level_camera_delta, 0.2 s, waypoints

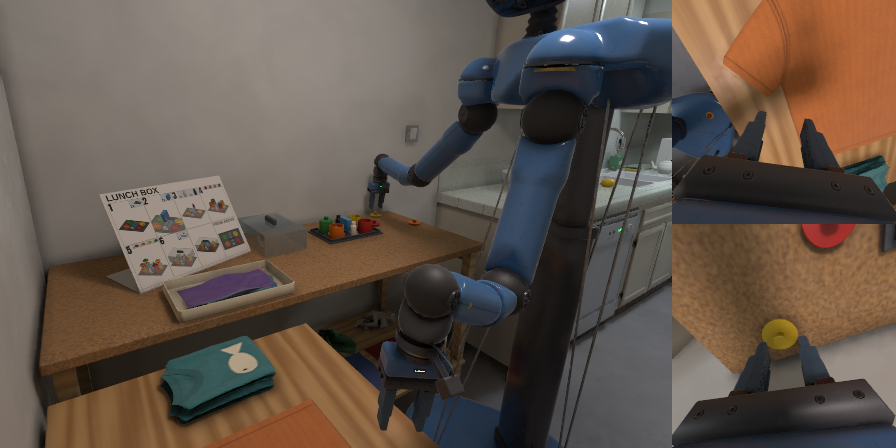R 206 457 1832, -7 98 17, -93 0 -38, 39. L 113 466 491, -12 99 -1, -99 -12 -10, 47. Base. Camera 516, 1 29 96, 100 -2 0

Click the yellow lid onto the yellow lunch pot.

R502508506501501500500 L500500500 B500500500
